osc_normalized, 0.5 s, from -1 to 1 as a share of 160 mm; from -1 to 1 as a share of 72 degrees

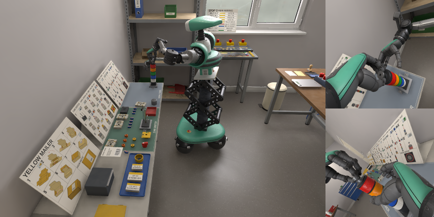R 501 130 195, -72 70 -2, 70 72 0, 71, tips 15 4 125, 21 90 125, 4 90 125, -12 91 121, -28 92 108. L 465 161 264, -1 1 -100, -94 35 1, 16, tips 16 -31 124, 24 -62 125, 6 -62 125, -9 -40 59, -21 -40 54. Base. Camera -273 1862 942, 30 -78 -55, -94 -35 -1

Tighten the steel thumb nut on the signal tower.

[0.000, 0.000, 0.000, 0.000, 0.000, 0.000, -0.49, 0.000, 0.000, 0.000, 0.000, 0.000, 0.000, 0.000, 0.000, 0.000, 0.000, 0.000, 0.000, 0.000, 0.000, 0.000, 0.008, 0.006, 0.002, 0.002, 0.003, -0.759, 0.98, -0.007, 0.022, 0.013, 0.003, -0.019, 0.007, -0.005, -0.012, 0.008, -0.006, -0.005, -0.008, -0.002, -0.006, -0.011, 0.000, 0.000, 0.000]
